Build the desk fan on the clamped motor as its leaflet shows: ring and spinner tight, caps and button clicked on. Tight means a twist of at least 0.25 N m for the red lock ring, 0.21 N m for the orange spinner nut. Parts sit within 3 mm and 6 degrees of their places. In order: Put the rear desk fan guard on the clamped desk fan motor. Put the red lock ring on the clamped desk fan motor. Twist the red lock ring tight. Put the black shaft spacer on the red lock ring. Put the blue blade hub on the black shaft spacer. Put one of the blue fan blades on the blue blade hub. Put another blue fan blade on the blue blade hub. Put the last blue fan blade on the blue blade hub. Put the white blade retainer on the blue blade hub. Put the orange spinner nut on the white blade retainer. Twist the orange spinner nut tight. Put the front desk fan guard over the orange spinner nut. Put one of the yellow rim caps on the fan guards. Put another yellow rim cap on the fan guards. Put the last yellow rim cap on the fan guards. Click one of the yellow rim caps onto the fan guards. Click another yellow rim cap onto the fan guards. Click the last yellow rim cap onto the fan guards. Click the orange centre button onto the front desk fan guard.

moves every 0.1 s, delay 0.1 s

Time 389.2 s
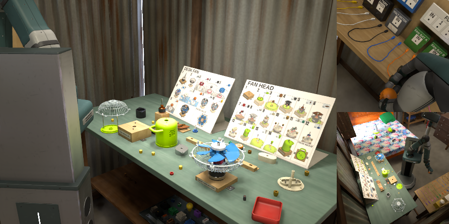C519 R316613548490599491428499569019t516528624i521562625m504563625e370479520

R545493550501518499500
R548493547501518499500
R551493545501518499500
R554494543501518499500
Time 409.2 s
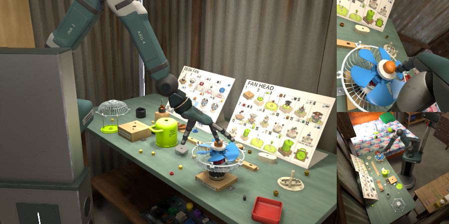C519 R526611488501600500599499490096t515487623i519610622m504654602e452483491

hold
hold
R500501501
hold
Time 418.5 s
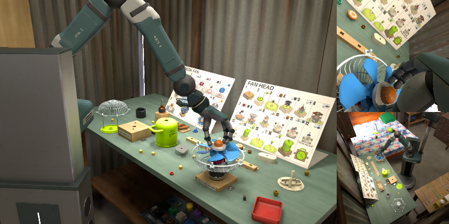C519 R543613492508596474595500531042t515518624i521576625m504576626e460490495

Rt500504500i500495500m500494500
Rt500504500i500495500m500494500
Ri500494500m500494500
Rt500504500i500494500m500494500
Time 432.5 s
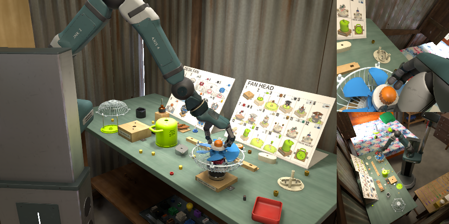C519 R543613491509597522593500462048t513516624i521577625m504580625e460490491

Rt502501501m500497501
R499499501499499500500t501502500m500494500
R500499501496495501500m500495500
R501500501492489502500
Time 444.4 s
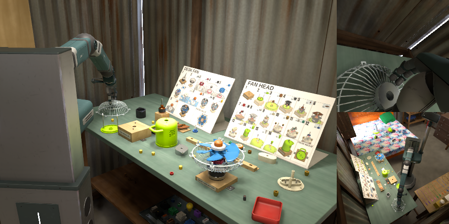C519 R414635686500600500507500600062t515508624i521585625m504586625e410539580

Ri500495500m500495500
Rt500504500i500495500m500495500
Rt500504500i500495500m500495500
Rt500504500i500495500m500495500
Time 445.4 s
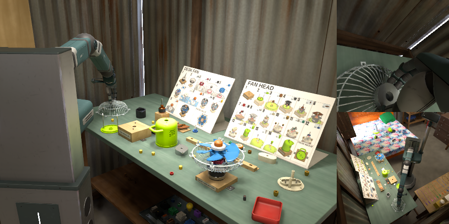C519 R414635686500600500507500600041t515518624i521573625m504575625e410539580

Rt501517497i499490498m500496499
R500499500t501516497i499489498m500494499
R500497500m500493499
R500491500
R500481500t501514498i500491499m500495499
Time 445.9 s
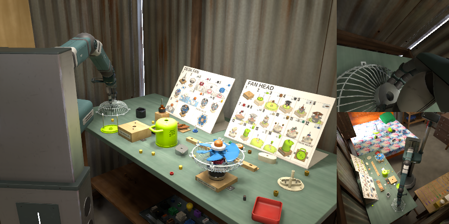C519 R414634686500600500507500600040t515518624i521573625m504574625e410538580

R500471500
R500461500i500491498
R500457500t501516497i499490497m501494498
R500457499
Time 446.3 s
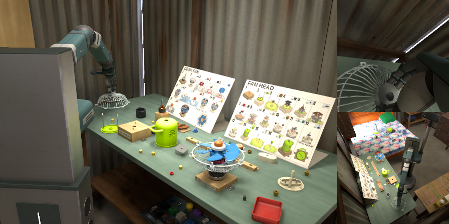C519 R414618686500600500507500600040t515518624i521572625m504574625e410528577

R500466500i499490498
R500479500t501517497
R500490500
hold
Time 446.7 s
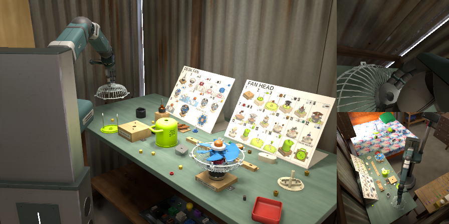C519 R414608686500600500507500600040t515518624i521572625m504574625e409522575

hold
hold
B497500501
R500499500 B488500506
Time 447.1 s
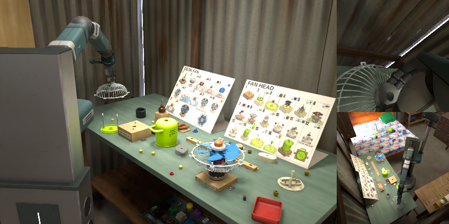C519 R414608686500600500507500600040t515518624i521572625m504574625e409522575

B475500512
B462499518
B452499522
B444499525
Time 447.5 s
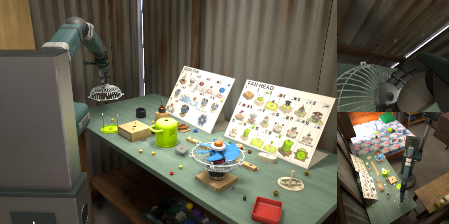C519 R403608671500600500502500600040t515518624i521572625m504574625e404522560

B440499527
R499499499 B439498529
B440498528
R500500500 B445499525
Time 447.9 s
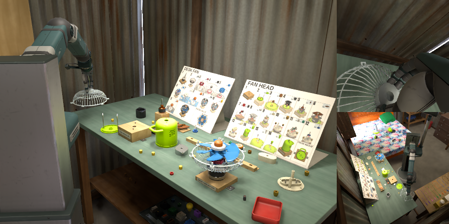C519 R385607643500600500494500600040t515518624i521572625m504574625e396522533

B452499520
B462499518
R500500501 B474500512
B487500505
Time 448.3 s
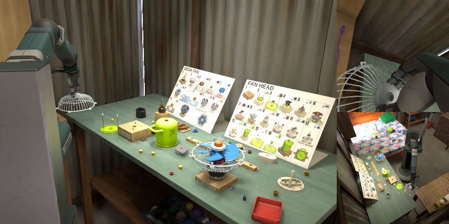C519 R376607625500600500488500599040t515518624i521572625m504574625e393522516

hold
hold
hold
R500499499
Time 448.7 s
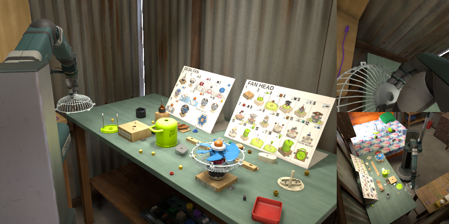C519 R376608625500600500488500599040t515518624i521572625m504574625e393522515

hold
hold
hold
hold
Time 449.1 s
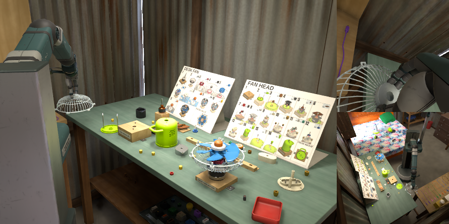C519 R376608625500600500488500599040t515518624i521572625m504574625e393522515

R505497498
R512494497500502500500
R525489493500504500500
R539486488500506500500
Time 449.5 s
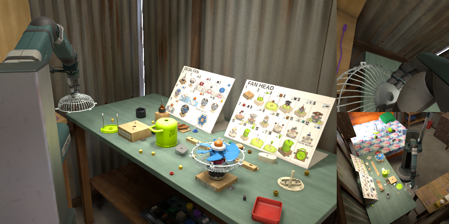C519 R382605623500600500491500600040t515518624i521572625m504574625e395518513

R550485483500507500500
R556485480500508500500
R557487478500509500500
R558489476499509500500
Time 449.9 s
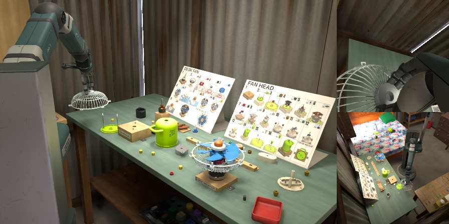C519 R404599614500600501503499600040t515518624i521572625m504574625e404506507

R558490474499509500500
R557490473499510500500
R556491471500510500500
R556492469500510500500
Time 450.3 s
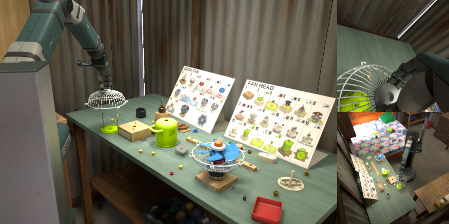C519 R428595602500600501518499598040t515518624i521572625m504574625e413497499

R555492467499510500500
R554492466499510500500
R554493465499510500500
R554494464499510500500
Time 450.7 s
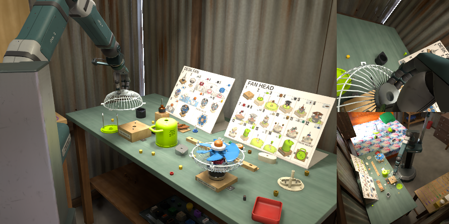C519 R451592588500600500533500594040t515518624i521572625m504574625e421490490

R552494463500511500500
R551494461500511500500
R551494460499511500500
R551495460499511500500
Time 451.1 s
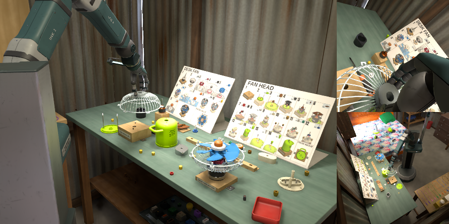C519 R472589571500600500549500587040t515518624i521572625m504574625e427486481

R550496459500511500500
R549496458500512499500
R549497456499512500500
R548497456499512500500
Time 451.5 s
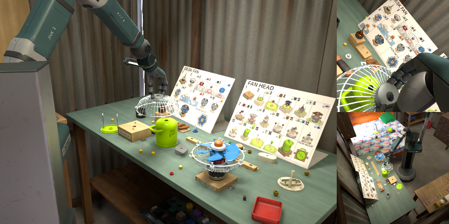C519 R493588553500600500564500577040t515518624i521572625m504574625e432483473

R547498455499512500500
R547499454500512499500
R546500453500512499500
R545501453499512500500
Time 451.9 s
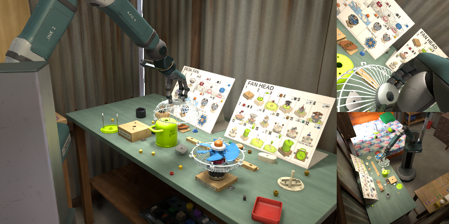C519 R512588534500600500577500564040t515518624i521572625m504574625e438482467

R544501452499512500500
R543502450500512500500
R540503449500512499500
R538504449500511499500
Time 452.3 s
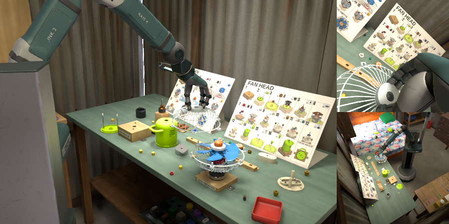C519 R529589513500600500587500549040t515518624i521572625m504574625e444484460

R533504454499510500500
R528504459499509500500
R520504468500507500500
R514503477500505499500
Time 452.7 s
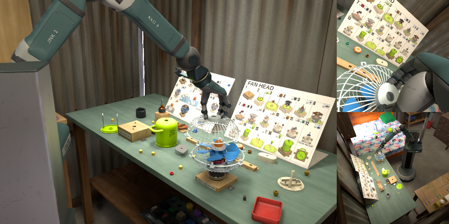C519 R541591496499600500593501537040t515518624i521572625m504574625e450485455

R508502486
R504501492
R502500496
R501500498500500500500
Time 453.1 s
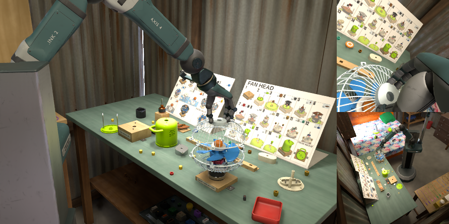C519 R543591492500600500594500535040t515518624i521572625m504574625e451486454

hold
hold
R500501500
R500504500
R500510500500501500500
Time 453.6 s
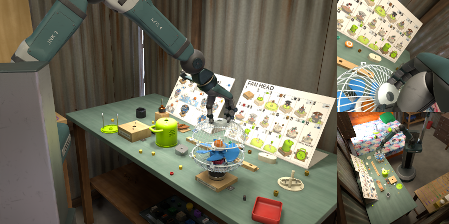C519 R543592492500600500594500535040t515518624i521572625m504574625e451486454

R500516500501501500500
R500520500
R500521500
R500517500
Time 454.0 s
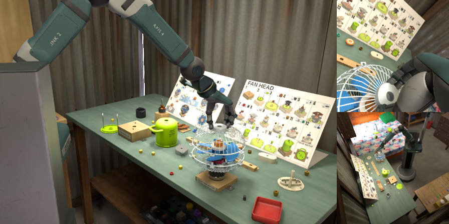C519 R543599492500600501594500534039t515518624i521572625m504574625e455490456

R500512500
R500506500
R500502500
hold
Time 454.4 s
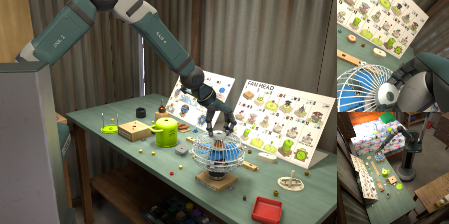C519 R543604492500600501594500534039t515518624i521572625m504574625e457491456

R500500500
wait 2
R500501500
R500502500
R500504500
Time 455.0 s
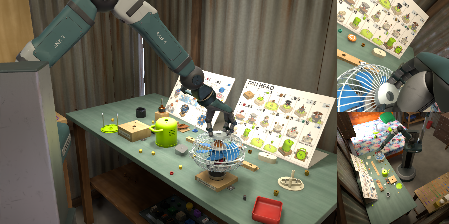C519 R543604492500600501594500534039t515518624i521572625m504574625e457492457

R500505500
R500505500
R500503500
hold
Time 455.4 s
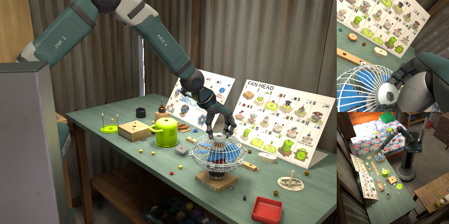C519 R543606493500600501594500534039t515518624i521572625m504574625e458493457

hold
Rt500512498i500493499m500496499
Rt500504500i500498500m500499500
Rt500499500i500501500m500501500
Rt500497500i500503500m500503500
Rt500495500i500505500m500505500
Rt500487500i500515500m500513500
Rt500490500i500512500m500511500
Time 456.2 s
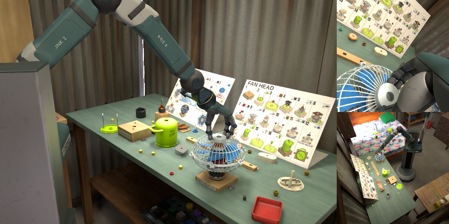C519 R543606493500600501594500534048t515514625i521577626m504578625e458493457

Rt500494500m500507500
hold
hold
Rt500501500
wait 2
R500499500
R500497500
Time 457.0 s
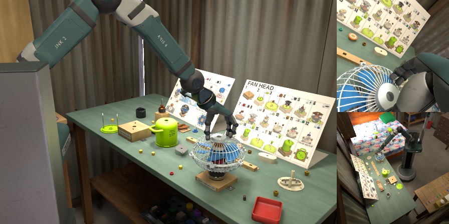C519 R543606493500600501594500534066t515506625i521587626m504587625e458493457

R499493500
R499491500
R500493500
R500496500
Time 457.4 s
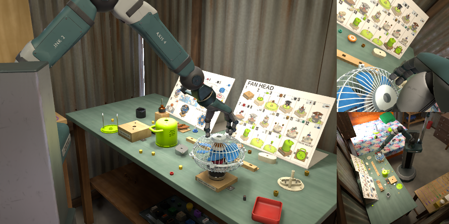C519 R543603493500600501594500534066t515506625i521587626m504587625e457491456

hold
R500499500
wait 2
Rt505500500i500493500m500493500
Ri500487501m500488501
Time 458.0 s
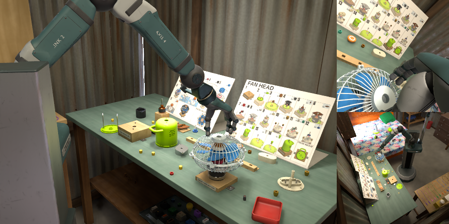C519 R543603493500600501594500534065t516506625i521586626m504586625e456491456

Ri501485500m500486499
Rt501500500i501482498m500483496
Ri500483497m501483495
Ri499483495m501484494
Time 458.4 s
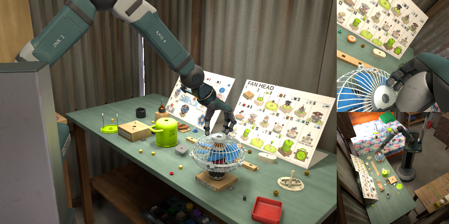C519 R543603493500600501594500534044t519506625i522564624m504566622e456491456

Ri499485495m501485492
Ri499486495m500486492
Ri499488495m500487490
Ri499491496m500488490
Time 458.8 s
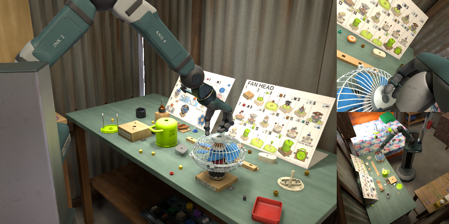C519 R543603493500600501594500534025t519506625i521546618m505547613e456491456

Rm500488489
Rm500490488
Rm501491488
R497498504499498500500m501492487
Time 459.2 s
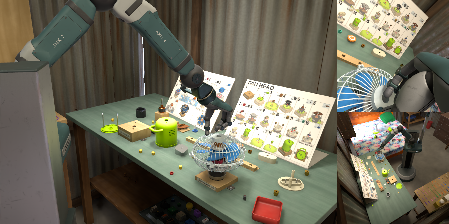C519 R543603493500600501594500534016t519506625i520541616m505534598e456491456

R493497510498496501500m500493487
R485494523496491502500m500496490
R476493536494485502500m500499492
R468494545492481503500m500501494
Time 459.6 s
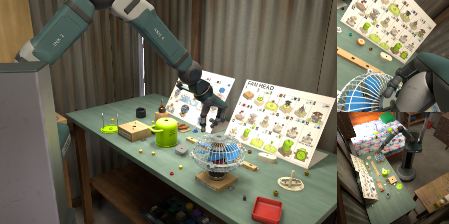C519 R537601502498600495588504547013t519506625i520541616m505527584e453489460

R462498549492479503500m500502495
R459503549492478503500m500502495
R456508548492478503500m500502495
R453513546492477503500m500502495
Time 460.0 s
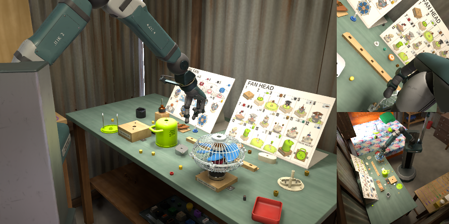C519 R520601521498598481569515571014t519506625i520541616m505530577e448490469

R451516543492477502500m500502496
R450520540492477502500m500503496
R449523537492478502500m500503496
R449527534492478502500m500503496
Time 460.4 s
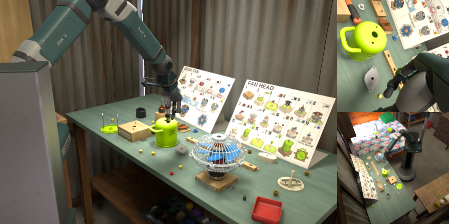C519 R500610538504595469540527588016t519506625i520541616m505533571e444493479

R449530531493478501500m500503496
R450533527493478501500m500503496
R454535522493479501500m500503497
R461536518494482501500m500504497
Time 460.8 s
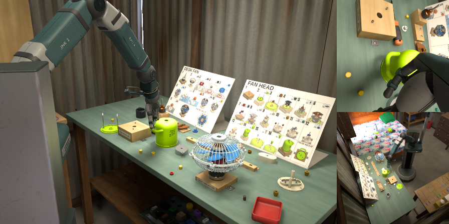C519 R480624549514591462509538592018t519506625i520541616m505537566e439501492

R468535513495485501500
R478528509496489501500
R485521505497493500500
R492513503499496500500
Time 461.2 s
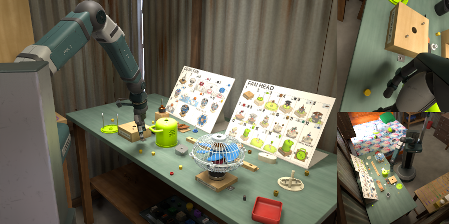C519 R471635553520589459493543590019t519506625i520541616m505540564e438508499

R496507501
R498502501500499500500
R499500500
hold
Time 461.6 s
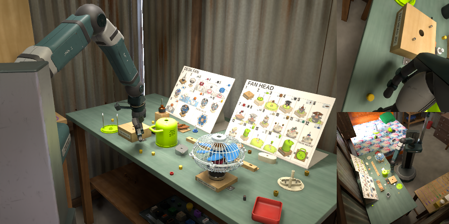C519 R469638553522588459490544589019t519506625i520541616m505540564e437510501

hold
R502502500501509502500t500499500
R505504499501519504500
R509506498502532506500
R511508496503543508500
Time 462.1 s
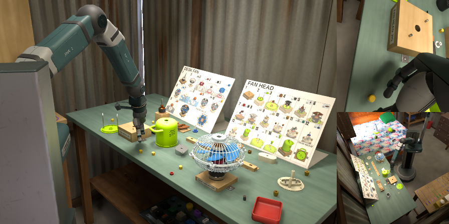C519 R470639553509590457507543590020t519506625i520541616m505540564e440512500

R511509493504548509500
R510510492504549509500
R508511490504548508500
R506512490504544507500
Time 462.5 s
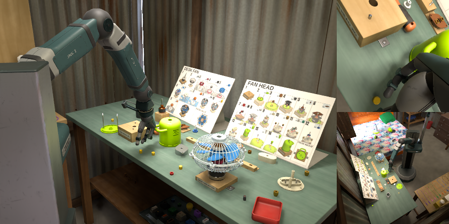C519 R473643551473590467554543572020t519505625i520541616m505540564e444514499

R504513492502530505500
R502514496501516503500
R500513498
R499510499
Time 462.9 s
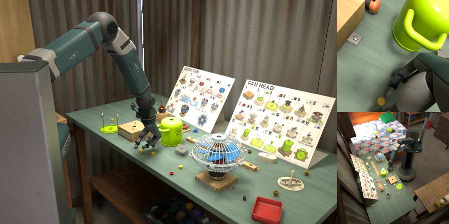C519 R474649549454588488579546541020t519505625i520541616m505540564e447518499

R499506499
hold
hold
hold
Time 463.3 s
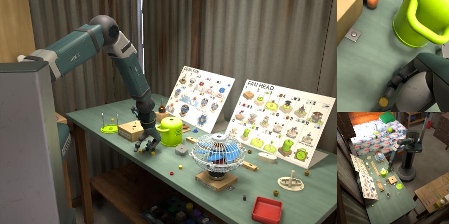C519 R473651548455588488579546541020t519505625i520541616m505540564e447519499

Rt498508500
R499500500
Rt498508500
R500500500t500506500
Rt500506500
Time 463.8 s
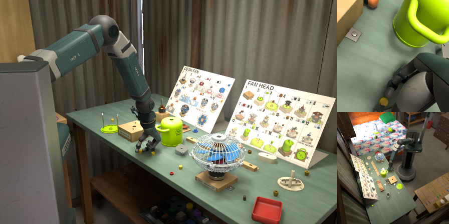C519 R473651548455588488579546541012t517514625i520541616m505540564e447519499

hold
Rt500505500
Rt501505500
Rt502504500
hold
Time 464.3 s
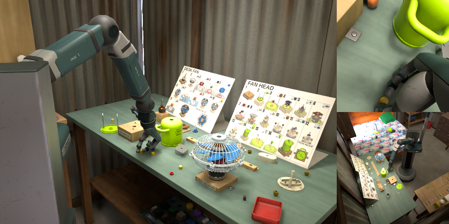C519 R473651548455588488579546541009t518517625i520542616m505540564e447519499

Ri500499500
Ri500498500
hold
R499499499
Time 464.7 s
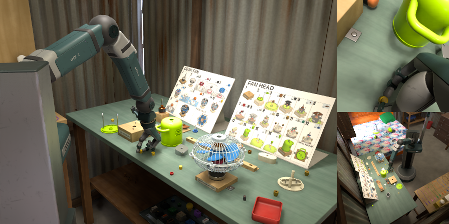C519 R473651548455588488579546541009t519517625i521542617m505540564e447519499

R497498498
R495493497
R493487496500499500500
R494476497
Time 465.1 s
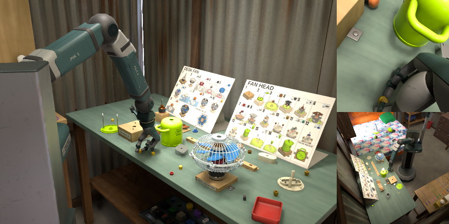C519 R472649547455588488579546542009t519517625i521542617m505540564e446515498

R496465498
R498454499
R499449500
R499450500
